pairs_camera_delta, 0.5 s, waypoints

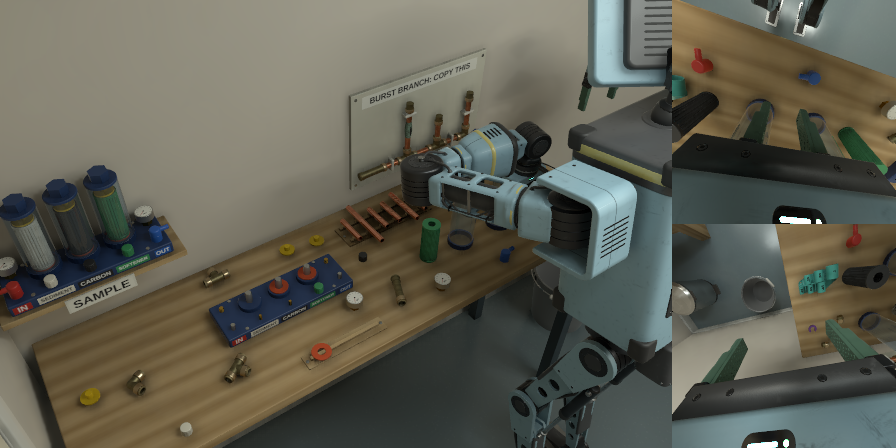R 735 -349 1743, 2 75 66, -84 37 -39, 110. L 472 -46 1620, 2 75 67, -81 41 -43, 38. Base. Camera 1190, -2 -74 -67

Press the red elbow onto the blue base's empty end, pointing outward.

R: position x=+0 y=+0 z=+0 | L: position x=+122 y=-47 z=+62 rotation rx=+0.3 ry=-0.7 rz=-0.8 | base forward=+0 left=+0 turn_left=+0.0
